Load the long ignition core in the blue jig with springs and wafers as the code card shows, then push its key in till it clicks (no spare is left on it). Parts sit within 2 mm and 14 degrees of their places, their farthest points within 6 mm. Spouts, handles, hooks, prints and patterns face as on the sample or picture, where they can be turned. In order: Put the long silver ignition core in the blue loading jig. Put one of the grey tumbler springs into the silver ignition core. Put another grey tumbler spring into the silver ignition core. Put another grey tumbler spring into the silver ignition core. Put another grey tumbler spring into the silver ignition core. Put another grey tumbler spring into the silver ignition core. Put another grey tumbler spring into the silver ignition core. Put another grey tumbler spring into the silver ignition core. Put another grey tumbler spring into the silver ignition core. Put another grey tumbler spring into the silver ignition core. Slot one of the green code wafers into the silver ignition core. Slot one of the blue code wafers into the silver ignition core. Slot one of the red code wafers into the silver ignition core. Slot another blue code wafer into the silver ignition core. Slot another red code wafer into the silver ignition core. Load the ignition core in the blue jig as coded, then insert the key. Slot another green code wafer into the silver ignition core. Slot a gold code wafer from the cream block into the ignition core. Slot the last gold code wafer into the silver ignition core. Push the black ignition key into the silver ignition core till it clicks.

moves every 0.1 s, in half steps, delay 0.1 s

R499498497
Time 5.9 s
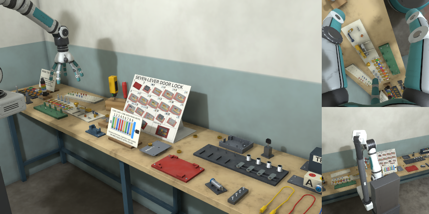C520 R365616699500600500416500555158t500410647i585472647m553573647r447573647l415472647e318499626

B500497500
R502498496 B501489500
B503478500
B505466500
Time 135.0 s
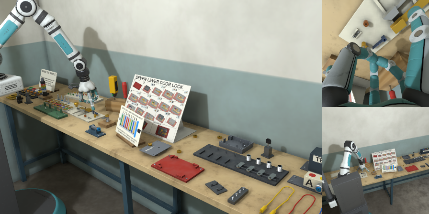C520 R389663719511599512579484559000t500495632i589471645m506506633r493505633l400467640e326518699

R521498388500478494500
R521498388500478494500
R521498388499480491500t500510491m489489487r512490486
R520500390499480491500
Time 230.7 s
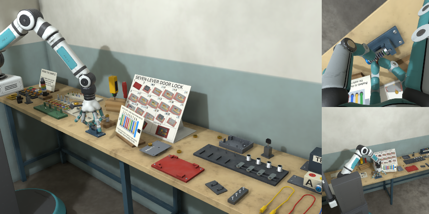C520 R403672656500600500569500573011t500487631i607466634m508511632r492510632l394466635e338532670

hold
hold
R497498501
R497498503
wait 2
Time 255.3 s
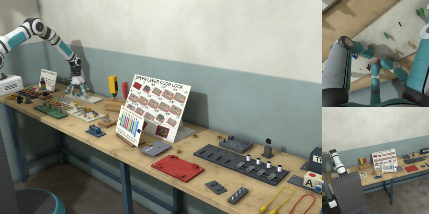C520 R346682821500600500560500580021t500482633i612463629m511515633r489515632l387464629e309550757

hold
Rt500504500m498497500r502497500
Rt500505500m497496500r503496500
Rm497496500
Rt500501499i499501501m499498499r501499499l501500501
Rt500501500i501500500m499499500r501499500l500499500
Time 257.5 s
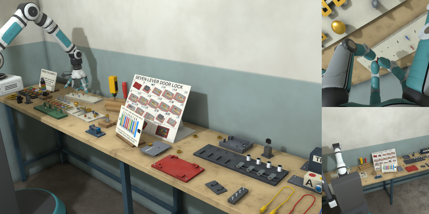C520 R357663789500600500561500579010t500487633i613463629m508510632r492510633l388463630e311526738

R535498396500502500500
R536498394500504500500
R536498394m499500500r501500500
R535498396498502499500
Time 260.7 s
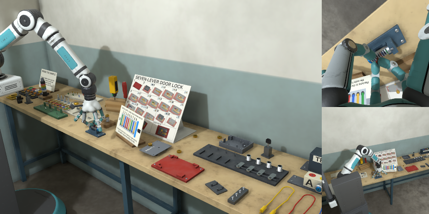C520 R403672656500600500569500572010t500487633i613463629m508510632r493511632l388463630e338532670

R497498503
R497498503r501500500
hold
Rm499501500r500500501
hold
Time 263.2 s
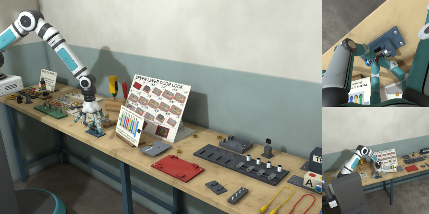C520 R403674657500600500569500572010t500487633i613463629m508511633r492510633l388463630e339533670

R499500497
R498502499
R497500501
hold
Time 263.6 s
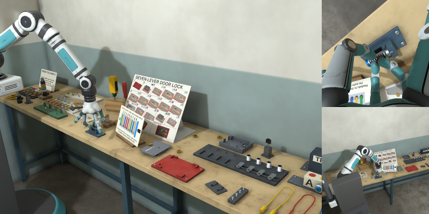C520 R403675656500600500569500572010t500487633i613463629m508511632r492510633l388463630e339534670

hold
hold
hold
Rr501501499
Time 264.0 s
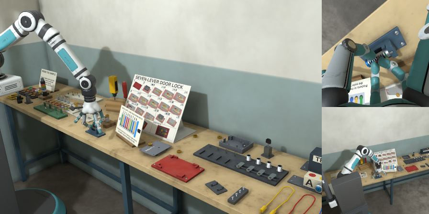C520 R403675656500600500569500572010t500487633i613463629m508511632r492510633l388463630e339534670

hold
Rt500496500m501503500r499504500
R496498499t500495500m502505500r497505500
R497492497m503505500r497505500
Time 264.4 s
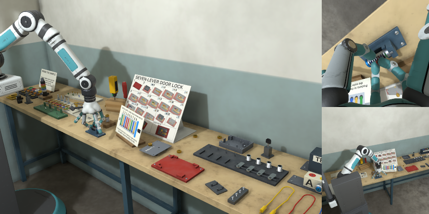C520 R403675656500600500569500572012t500486633i613463629m508511632r492512632l388463630e339534670

R499482497m502503500r498502500
R507476499t500499500m501500500
R519474497
R524476494r500499500
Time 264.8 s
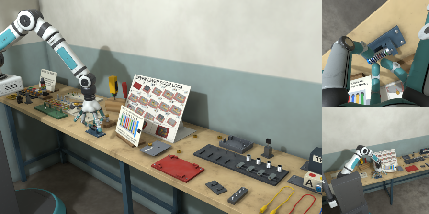C520 R403672656500600500569500572021t500482633i613463629m510516632r489516632l388463630e338532670

R519482495
R510490497
hold
R500498500
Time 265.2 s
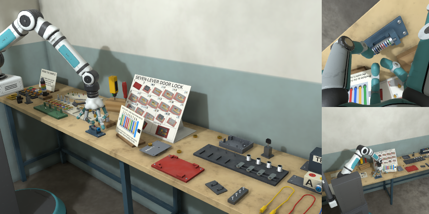C520 R408669655500600500569500572020t500482633i613463629m511515632r489515632l388463630e338533670

hold
hold
R494488509
R491478518
R483476536
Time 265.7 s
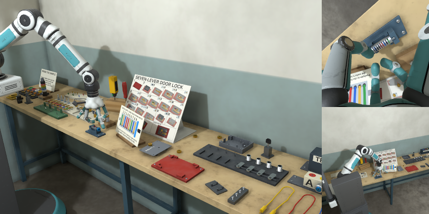C520 R407667656500600500569500572020t500482633i613463629m511515632r489515632l388463630e338532670

R475480552
R468486574
R463490587
R458494595502498501500
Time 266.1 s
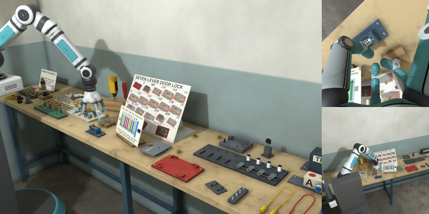C520 R402664669500600499569500572020t500482633i613463629m511515632r489515632l388463630e335526676

R457494597
R456496599500498500500
R456498599500498500500
R456498599
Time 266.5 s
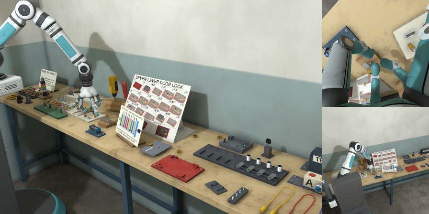C520 R393663690500600499568500573020t500482633i613463629m511515632r489515632l388463630e330521687

R457498597502498501500
R459498598502496501500
R458498600
R456498599502498501500
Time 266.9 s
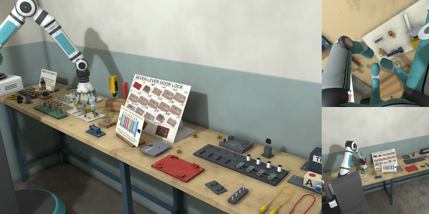C520 R384663712500600499567500575020t500482633i613463629m511515632r489515632l388463630e326518697

R457498597
R457498597500498500500
R457498597500496500500
R457498597
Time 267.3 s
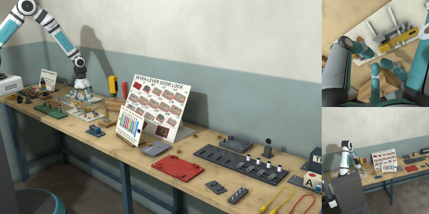C520 R375663733500600499566501576020t500482633i613463629m511515632r489515632l388463630e322517708

R459498598502498501500
R459498598502498501500
R457500597502498501500
R457500597503498499500
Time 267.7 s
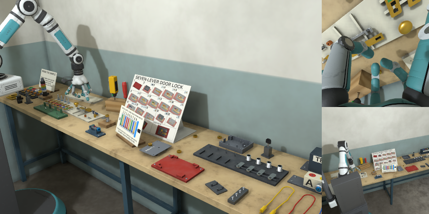C520 R366663755500600499564501577020t500482633i613463629m511515632r489515632l388463630e317518719

R459498598502496501500
R460498596
R460498596502498501500
R459498598
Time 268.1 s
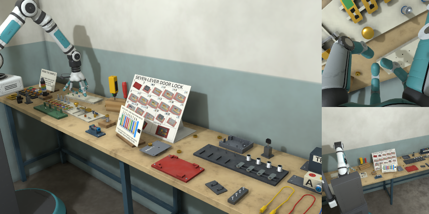C520 R357663776500600499563501578020t500482633i613463629m511515632r489515632l388463630e313521730

R457498597502498501500
R458500595
R460500596500498500500
R460500596
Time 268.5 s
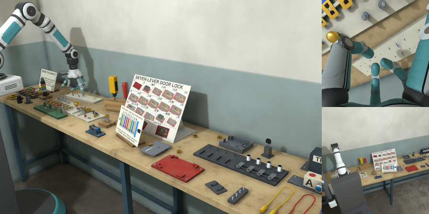C520 R348663798500600500562500579020t500482633i613463629m511515632r489515632l388463630e308526740

R460502596502498501500
R461508592
R464514585502498501500
R469522572
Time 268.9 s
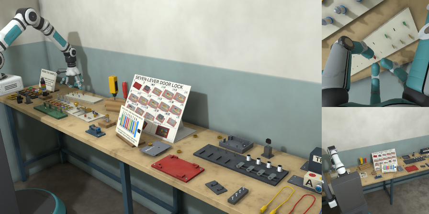C520 R339665819500600499561501579020t500482633i613463629m511515632r489515632l388463630e303534750

R475528557
R482534540
R490534526
R495530513
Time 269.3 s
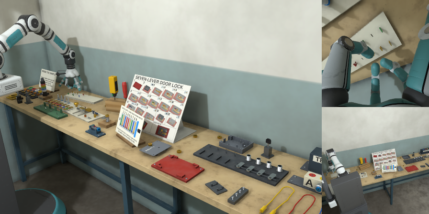C520 R334672831500600499560501580020t500482633i613463629m511515632r489515632l388463630e301544758

R498522506
R500510500
R501502498
hold
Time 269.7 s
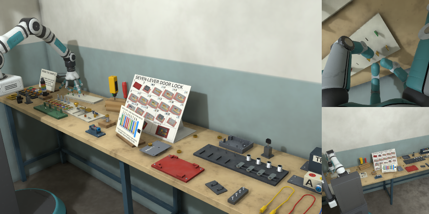C520 R334676832500600500560500580020t500482633i613463629m511515632r489515632l388463630e301549760

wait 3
R501496496
R502496494
hold
hold
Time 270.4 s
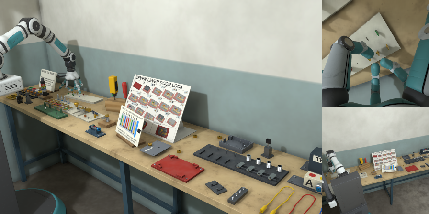C520 R334676832500600500560500580020t500482633i613463629m511515632r489515632l388463630e301549760

hold
R497506497
R493514495
R493520495500498500500
R495522496
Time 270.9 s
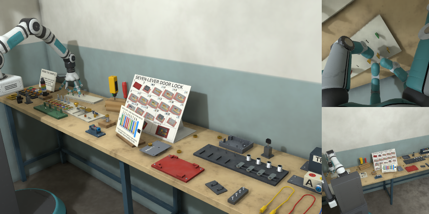C520 R333678832500600500560500580020t500482633i613463629m511515632r489515632l388463630e301549760

R498520495
R500512496
R501504498
hold
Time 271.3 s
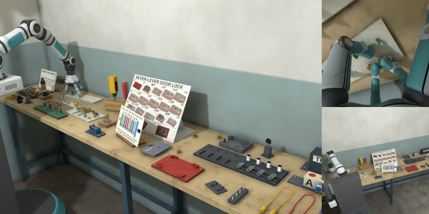C520 R333682831500600500560500580020t500482633i613463629m511515632r489515632l388463630e301552761

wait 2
Rt500503500m498497500r502498500l499500499
Rt500505500m497496500r502496500
Rr502496500
Rt500501499i498500502m499499499r501499499l499500499
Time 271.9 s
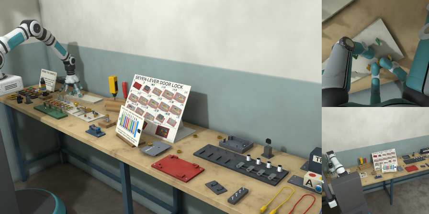C520 R333682831500600500560500580016t500484633i613463629m509513632r491513632l389464631e301552761

Rt500501500i499500500m500499500r501500500l498499498
Rt500501500m500499500r501500500
Rt500502500i499501501l499500499
Ri500501500l501501501
